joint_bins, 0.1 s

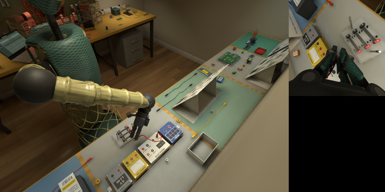R joints 119 7 48 104 108 81 -127, 659 -16 104, 2 -52 -86, -46 76 -47, 11. Torso joints 615. Base. Camera 1012 -269 893, -49 48 -73, 73 68 -3

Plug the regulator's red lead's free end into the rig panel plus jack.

129 126 131 128 125 122 141 0 128 128 128 128
